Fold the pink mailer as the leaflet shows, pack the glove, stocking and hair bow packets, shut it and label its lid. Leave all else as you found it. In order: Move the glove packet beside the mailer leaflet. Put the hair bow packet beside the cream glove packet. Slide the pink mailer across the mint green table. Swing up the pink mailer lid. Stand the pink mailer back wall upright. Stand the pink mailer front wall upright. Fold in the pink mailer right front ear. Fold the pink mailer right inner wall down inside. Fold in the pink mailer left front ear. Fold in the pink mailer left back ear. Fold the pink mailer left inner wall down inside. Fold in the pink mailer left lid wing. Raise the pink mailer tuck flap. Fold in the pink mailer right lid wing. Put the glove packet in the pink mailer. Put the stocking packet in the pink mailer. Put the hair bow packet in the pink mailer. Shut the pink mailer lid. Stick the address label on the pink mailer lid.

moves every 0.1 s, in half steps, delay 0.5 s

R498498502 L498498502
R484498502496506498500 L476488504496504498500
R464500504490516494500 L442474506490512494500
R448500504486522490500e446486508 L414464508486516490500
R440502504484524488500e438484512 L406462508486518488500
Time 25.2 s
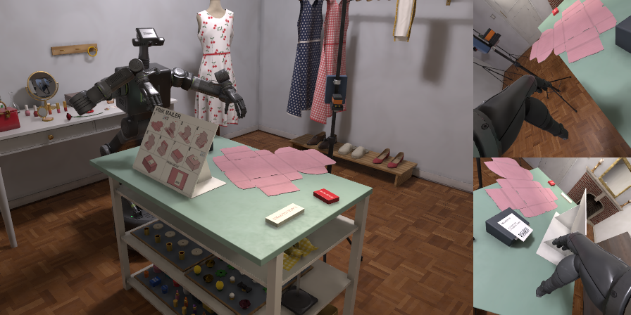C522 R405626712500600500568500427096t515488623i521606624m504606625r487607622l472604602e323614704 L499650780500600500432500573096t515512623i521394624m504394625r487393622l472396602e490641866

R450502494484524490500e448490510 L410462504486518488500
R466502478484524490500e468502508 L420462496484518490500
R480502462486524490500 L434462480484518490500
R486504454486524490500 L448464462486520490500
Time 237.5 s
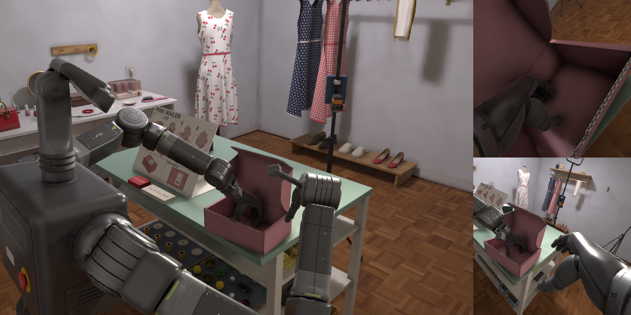C522 R540620468475585546540465585083t515497624i521596625m504596625r488597622l472597606e526640370 L513674530496600498409495458049t515484624i521421625m504421625r487422622l473420609e422592537

hold
Li500495501
Lm500496502r500499499
hold
Li501495501m500496503
L490524506t500505500i501490500m499490502r500491500l500496500e510502494
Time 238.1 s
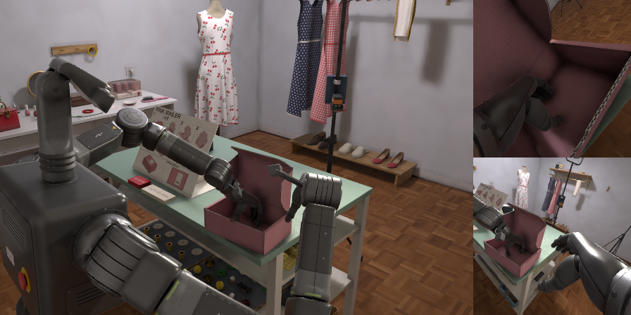C522 R540620468475585547540465585083t515497624i521596625m504596625r488597622l472597606e527640370 L513674530496600498409496458049t515484624i521421625m504421625r487421622l473420609e422592537

L490506506498496508500i501489500m499489502r500490500
L492486506498494506500i500489500m499489502r500490500l500496500
L494468506500494504500m499491501
L496452498500494500500i500504500m500497500r500501500
L496444496500494498500i500507499m500505498r500503500
R494498498498500498500 L496438496502490496500m501507498r500504500e490462496
R494498506496502494500 L494430496506482492500i500503500e492454492
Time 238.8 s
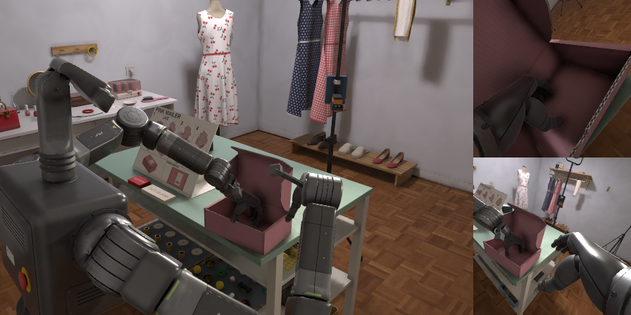C522 R540620468475585546540465585083t515497624i521596625m504596625r488597622l472597606e527640370 L512674530495600498410495458056t515488624i521416626m504418626r488417621l473416609e422591537

R492498512494502492500 L488428488510476488500m500502500e486450490
R490496514492504490500 L476434478510478484500e482454494
R488500514492504490500 L458454464508484486500e478464498
R488496514492504490500 L442468452508488488500e474468500
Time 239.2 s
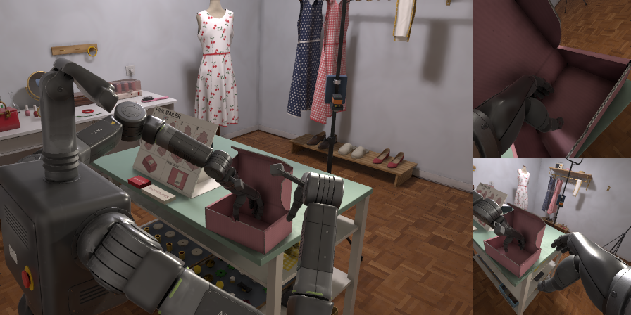C522 R541621469475585546540466585083t515497624i521596625m504596625r488597622l472597606e527640370 L512666531495600497412495454062t515489624i521414625m504412627r488414621l473414609e420586538

R488498514492504490500 L430482442508492490500e474474502
R490498514492504490500 L426488438508494492500e478480502
R490498514492504490500 L426486454506496492500e472482504
R490498514492504490500 L424482482504494496500
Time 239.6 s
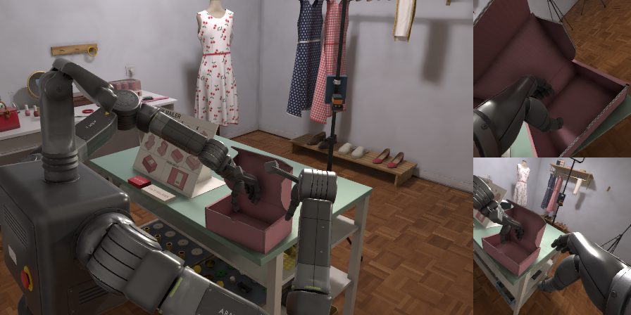C522 R540621471479588543540467586083t515497624i521596625m504596625r488597622l472597606e528639372 L510652528503600503419504442058t515489624i521417625m504417625r488416621l473414609e417577536

R490498514492502490500 L424476514502494498500
R490496514494502490500 L424472538500494500500
R490498514492504492500 L422472550500494502500e404490520
R490496514492504492500 L422470552500494502500e400492514
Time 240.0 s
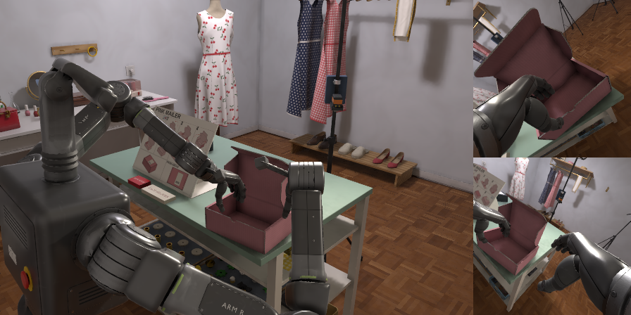C522 R539621473487591539540469586083t515497624i521596625m504596625r488597622l472597606e529637376 L498647517511599509424514437058t515489624i521417625m504417625r488416621l473414609e412571537

R490498514492504490500 L424468552500494500500e396500510
R490498512492504490500 L426470552498494500500e392518510
R490498510494504492500 L438476544498494500500e406534512
L464486524e450526506
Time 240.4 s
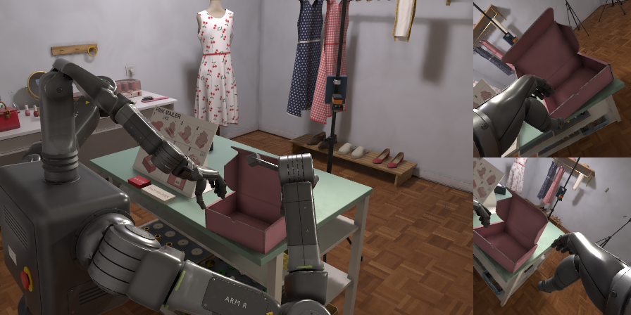C522 R538621476494594534540471587083t515497624i521596625m504596625r488597622l472597606e531635380 L483643518513598512427518435058t515489624i521417625m504417625r488416621l473414609e399568540

R498498500500500498500 Le488512502
L502498498502500502500
hold
hold
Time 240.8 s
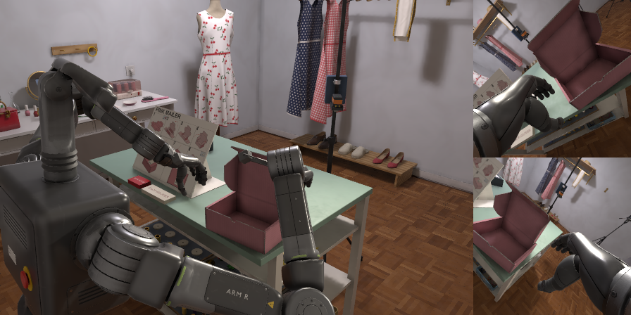C522 R536621478501596528541474588083t515497624i521596625m504596625r488597622l472597606e532632385 L467637529513598512429518431058t515489624i521417625m504417625r488416621l473414609e377568543

hold
hold
hold
R498498498
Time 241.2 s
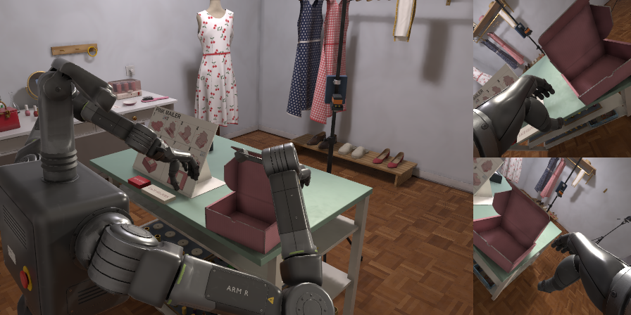C522 R536620479503596527541474588083t515497624i521596625m504596625r488597622l472597606e532632386 L463635533512598512430517430058t515489624i521417625m504417625r488416621l473414609e371572544

R496498496
R496498494
hold
hold
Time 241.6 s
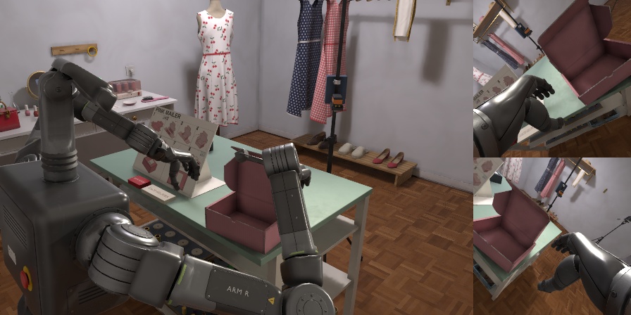C522 R536620479503596527541474588083t515497624i521596625m504596625r488597622l472597606e532632386 L463635532512598513430517430058t515489624i521417625m504417625r488416621l473414609e371572543

hold
L476506534498500502500t500504500i500496500m500496500r500497500l500496500
L456514568496500504500t500509500i500490500m500491500r500491500l500494499
L442518590494500504500t500511500i500489500m500489500r500489500l500493498e406564500
L442516590494500504500l500495498e414560494
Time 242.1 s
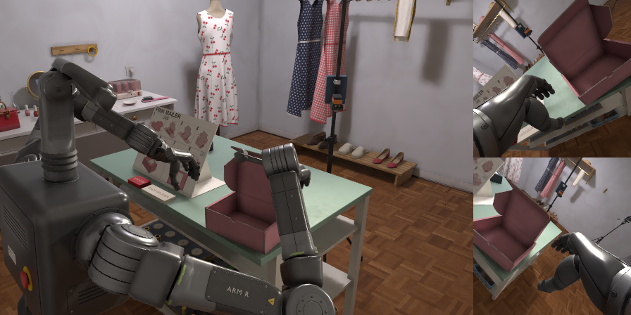C522 R535620479503596527541474588083t515497624i521596625m504596625r488597622l472597606e532632385 L463635532512598513430517430058t515489624i521417625m504417625r488416621l473414609e371571543

L444516588496500504500r500497500e426560490
L446516586496500504500l500499500e436552486
L446518588496500506500e446544486
L446516588496500506500l500499500
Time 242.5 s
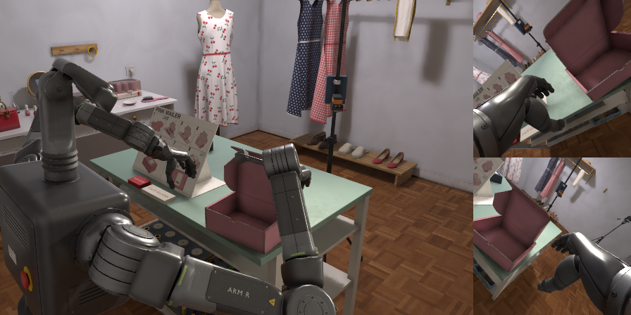C522 R535621478503596528541474588083t515497624i521596625m504596625r488597622l472597606e532632385 L458637541510599511430515430070t515495624i521410626m504410626r488410621l472410608e364576544

R498496498 L446514588496500504500
L444518588496500504500
L446516586496500504500
L446516584496500506500
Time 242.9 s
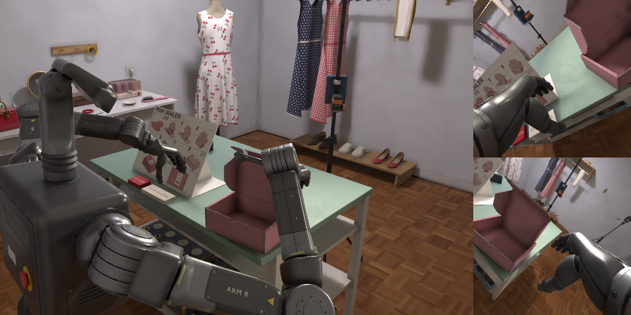C522 R535621479503596527541474588083t515497624i521596625m504596625r488597622l472597606e532632385 L446642559507600507430510430081t515501624i521406626m504405626r488405621l472405607e348588542

L446516586498500506500
L450514580498500506500
L468506550e506494500
L488500518
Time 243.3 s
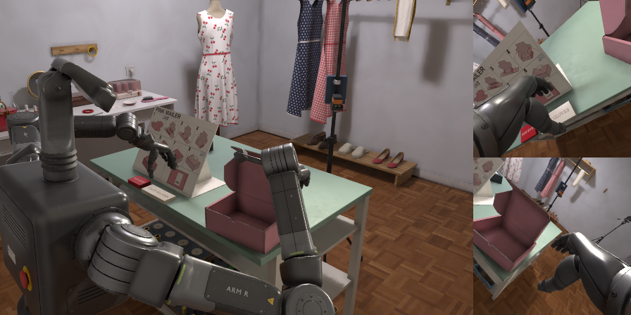C522 R535620479503596527541474588083t515497624i521596625m504596625r488597622l472597606e532632385 L435645578504600503429505430081t515501624i521406626m504405626r488405621l472404607e340594539

hold
hold
hold
hold
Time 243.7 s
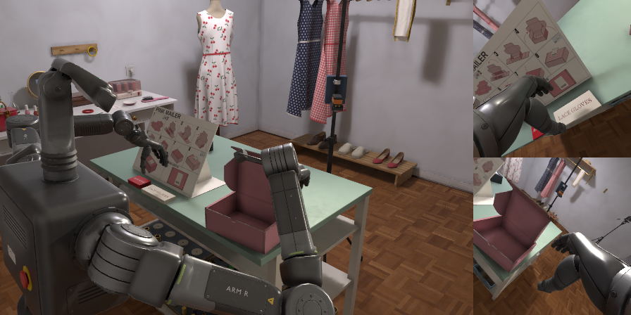C522 R535620479503596527541474588083t515497624i521596625m504596625r488597622l472597606e532632385 L425649595500600500429500429081t515501624i521406626m504405626r488405621l472404607e339596539

hold
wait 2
L500496496
hold
hold
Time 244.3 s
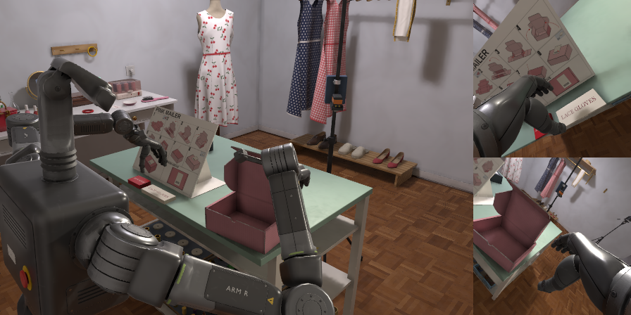C522 R535620479503596527541474588083t515497624i521596625m504596625r488597622l472597606e532632385 L424649596500600500429500429081t515501624i521406626m504405626r488405621l472404607e339595539

L510536484500498500500
L520574472500496500500
L520592468
L516582476500498500500e514522506
L508572484e514526508
L502558492e510518506
L500532498
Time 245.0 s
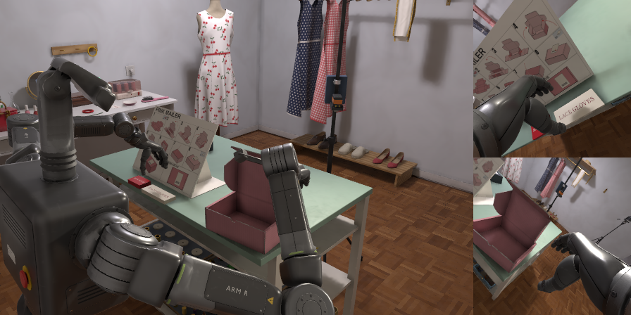C522 R535620479503596527541474588083t515497624i521596625m504596625r488597622l472597606e532632385 L425654594499600500430500429081t515501624i521406626m504405626r488405621l472404607e340595539

L500510498
hold
hold
Lt500493500i500505500m500505500r500507500l500505502
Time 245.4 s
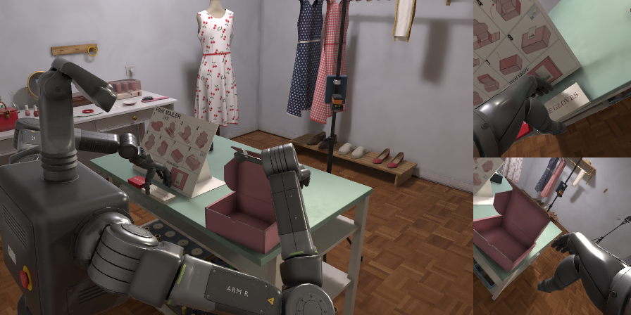C522 R535620479503596527541474588083t515497624i521596625m504596625r488597622l472597606e532632385 L428671590499600500431499428081t515501624i521406626m504405626r488405621l472404607e343599541

Lt500487500i500511500m500511500r500512500l500510502
Lt500487500i500511500m500512500r500513500l500511502
Lt500488500i500511500m500512500r500512500l500511500
Lt500489500i500512500m500512500r500512500l500512500
Lt500499500i500508500m500508500r500500501l500504500
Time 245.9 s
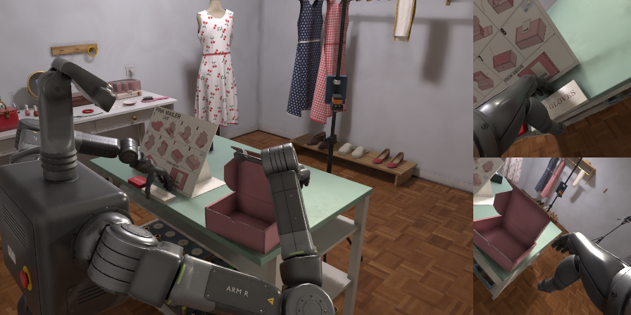C522 R535620479503596527541474588083t515497624i521596625m504596625r488597622l472597606e532632385 L428674590499600500431500428081t515501624i521406626m504405626r488405621l472405607e344600542

Lt500496500i500500499m500498500r500501500
Lt500489499i500500499m500497499r500501500
Lt500484498i499502499m500499499
Lt500487499m500502499
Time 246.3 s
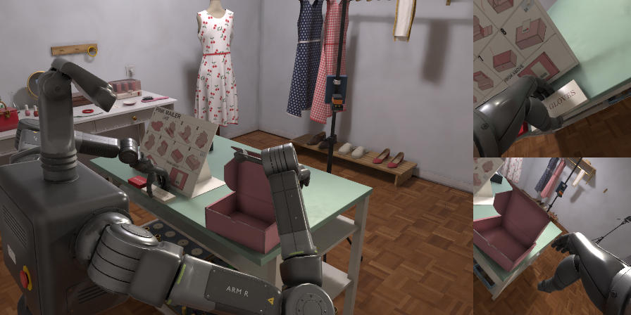C522 R535620479503596527541474588083t515497624i521596625m504596625r488597622l472597606e532632385 L428674590499600500431500428053t515487624i521420626m504420626r488421621l472420609e344600542

Lt499487498i500508499m500506499l500503500
Li500509499
Lr501503499
Li500508500
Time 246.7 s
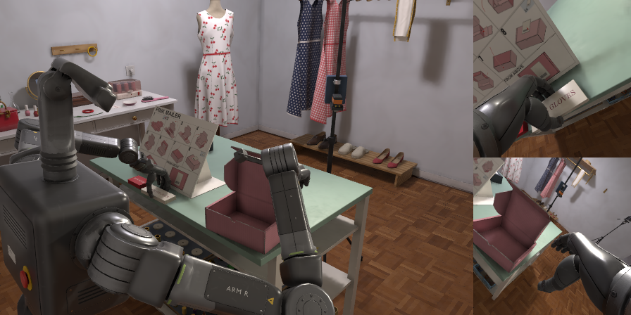C522 R535620479503596527541474588083t515497624i521596625m504596625r488597622l472597606e532632385 L428674590499600500431500428052t516486624i521420625m504420625r487421622l472422609e344600542

Li500507500
hold
hold
L500472498
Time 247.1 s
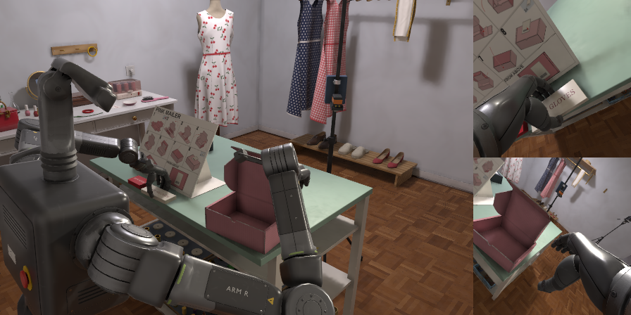C522 R535620479503596527541474588083t515497624i521596625m504596625r488597622l472597606e532632385 L428674590499600500431500428050t515485624i521421625m503421625r487421622l472424609e344600542

L500444498
L500428498
L502430492
R500502494498502500500 L516446462500498498500
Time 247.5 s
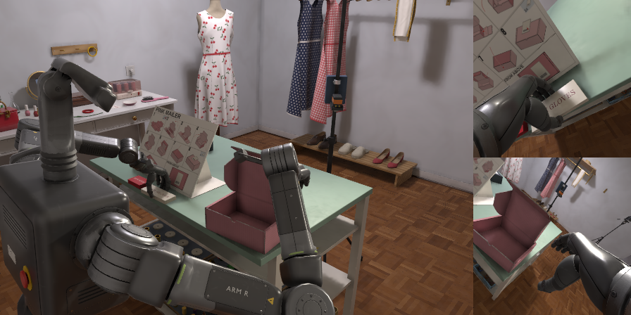C522 R535620479503596527541474588083t515497624i521596625m504596625r488597622l472597606e532632385 L428674590499600500431500428050t515486624i521421625m503421625r488422621l472425609e344600542

R500506490 L530464428502498498500
R500508488496502500500 L538472412
R500508488496504498500 L538474408502500498500
R500508490 L538474408e514488508
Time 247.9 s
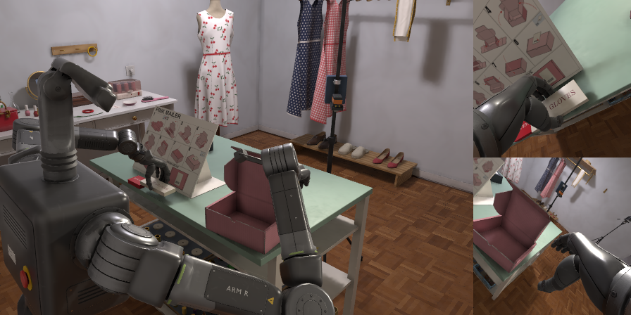C522 R535620479503596527541474588083t515497624i521596625m504596625r488597622l472597606e532632385 L428664590500600500431500428050t515486624i521421625m503421625r488422621l472425609e342599541

R498508490498504498500 L538476408502498498500e524482512
R500508488498504500500 L542474412e534478516
R500508488496504500500 L546474414e546476518
R500506490 L552470418502500498500e558476522
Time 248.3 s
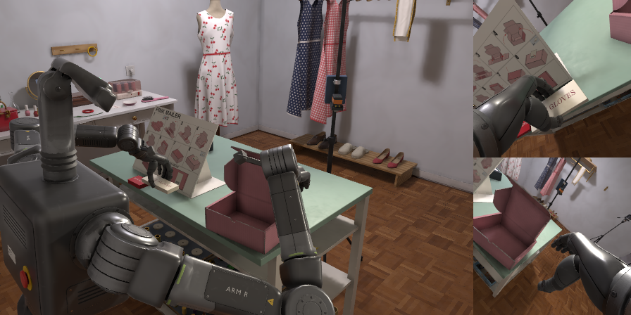C522 R535622477503597525542476588083t515497624i521596625m504596625r488597622l472597606e532632384 L434657577501600501432501427050t515486624i521421625m503421625r488422621l472425609e340598540

R498506490496504498500 L556470420e568470522
R498508490 L558470424502498498500e580466520
R498508490498504498500 L560470426502498498500e590462516
R500508490496504500500 L564474428e592466514
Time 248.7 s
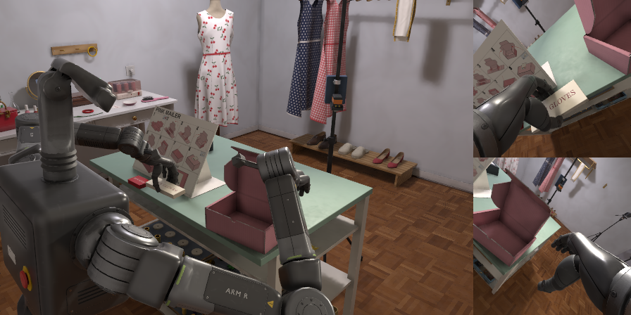C522 R535624476505597523544477587083t515497624i521596625m504596625r488597622l472597606e532633383 L442652559502600503432503426050t515486624i521421625m503421625r488422621l472425609e345595542

R500506490496504500500 L568478430502500498500e600468508
R498508490496504498500 L570488434502500498500e604472502
R498510490 L574492438502498496500e610478494
R498508490498502498500 L578498440e612486488
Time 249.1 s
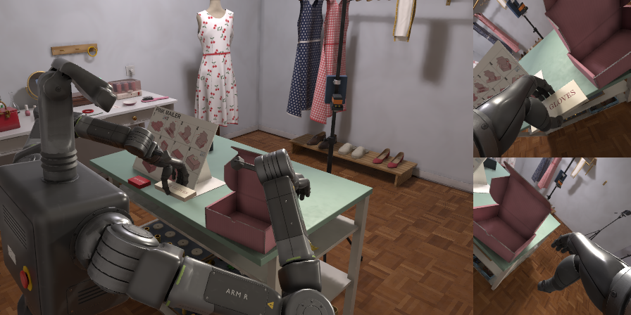C522 R535626474506598521546479586083t515497624i521596625m504596625r488597622l472597606e532633382 L454646543503600504433505426050t515486624i521421625m503421625r488422621l472425609e358589546

R498506490498504500500 L580502442502498498500e612492482
R498506490496504500500 L580504444502500498500e608492474
R498506492 L580504450502500498500
R496504494498502498500 L580504480500498500500t499486498m501504499r499502500
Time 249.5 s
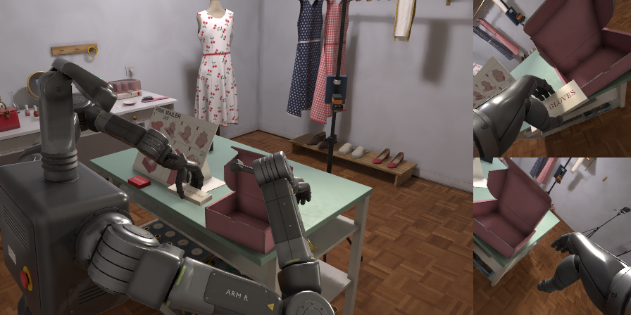C522 R535628472508598518548481585083t515497624i521596625m504596625r488597622l472597606e532633381 L468643530505600506433508426050t515486624i521421625m503421625r488422621l472425609e379583548

L582506514496496502500
L584506536494496502500e550512480
L580510538494496504500
L570522536494498504500
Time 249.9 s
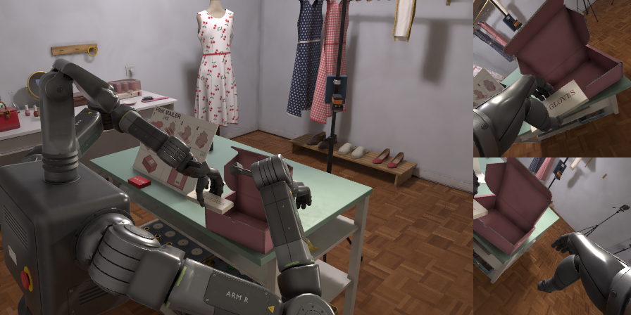C522 R535630470508598516550482585083t515497624i521596625m504596625r488597622l472597606e532633380 L485644518506600507434509425050t515486624i521421625m503421625r488422621l472425609e401580544

L556540532494498504500
L534560526496500502500
L514578516496500502500
L500584510e514542498
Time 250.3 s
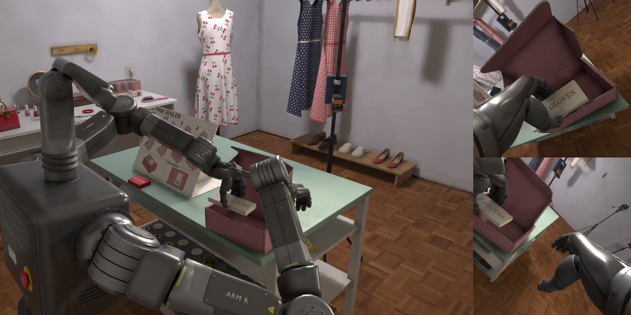C522 R535631470509598515551482584083t515497624i521596625m504596625r488597622l472597606e531633379 L502645520504600505436506423050t515486624i521421625m504421625r487421622l472425609e416582539

L496580504
L498564500
L496552498
R498498500 L496528500
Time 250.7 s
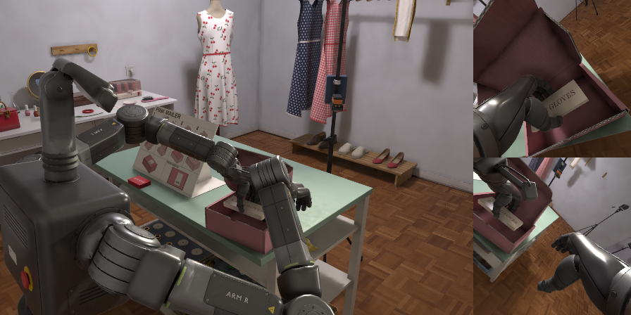C522 R535631470509598515551482584083t515497624i521596625m504596625r488597622l472597606e531633379 L513655526500600501437500422050t515486624i521421625m504421625r487421622l472425609e424589536

hold
hold
hold
hold
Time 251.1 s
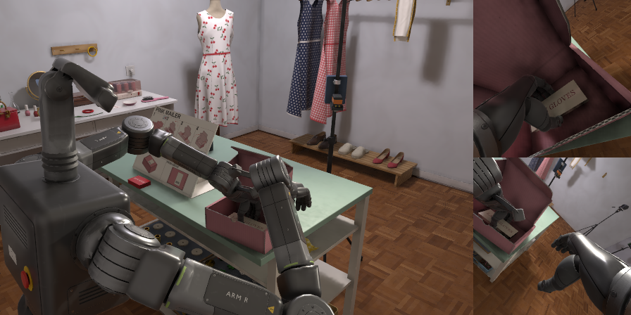C522 R535630470509598515551482584083t515497624i521596625m504596625r488597622l472597606e531633379 L513671526500600500437499422050t515486624i521421625m504421625r487421622l472425609e426597535

L498498502
R496496502 L496500504
L496500504
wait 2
Lt500492500i500504500m500502500r500501500
Lt500499500i500501500m500501500
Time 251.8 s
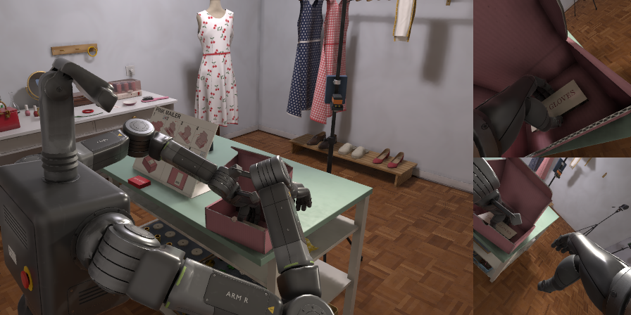C522 R535631470509598515551482584083t515497624i521596625m504596625r488597622l472597606e531633379 L513673527500600500437500422050t515486624i521421625m504421625r487421622l472425609e427600535

Lt500501500i500499500m500499500r500499500l500499500
Lt500501500i500498500m500498500r500498500l500498500
Lt500501500i500498500m500497500r500497500l500497500
Lt500502500i500497500m500497500r500497500l500497500
Lt500505500i500495500m500495500r500494500l501494500
Lt500504500i500496500l500490500
Lm500498500l500492500
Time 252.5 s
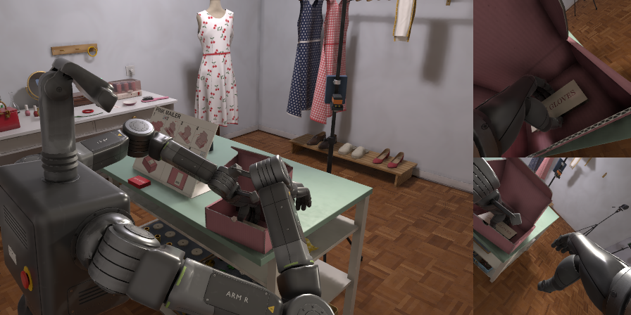C522 R535630470509598515551482584083t515497624i521596625m504596625r488597622l472597606e531633379 L513673527500600500437500422053t515488624i521420626m504420625r487421622l472424609e426600536

Lr501499500
hold
hold
L498464500
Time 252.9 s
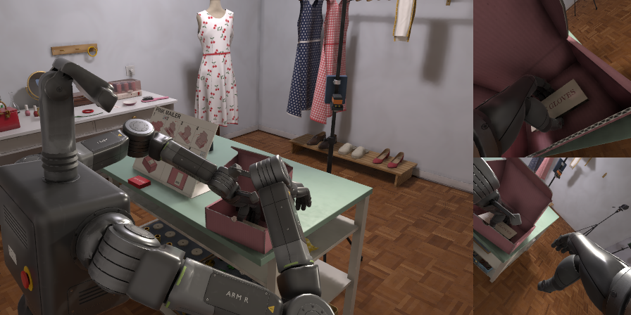C522 R535630470509598515551482584083t515497624i521596625m504596625r488597622l472597606e531633380 L513674527500600500437500422061t515491624i521415626m504415625r487415622l473418609e426600536

L498428500e492460502
L496404500e488444502
L494404496
L490408490504500498500
L478418482506500496500
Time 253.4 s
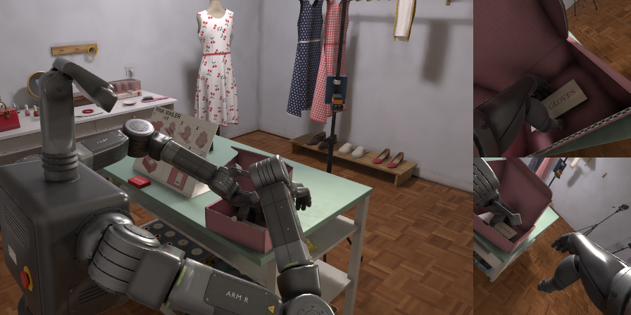C522 R535630470509598515551482584083t515497624i521596625m504596625r488597622l472597606e531633379 L513673527500600500437500422064t515493624i521414626m504414625r488414622l472412609e426600536

L452444472506502494500e468462510
L424472466506502494500e454470518
L410488464506504496500e448480522
L408490468506504496500e446484522
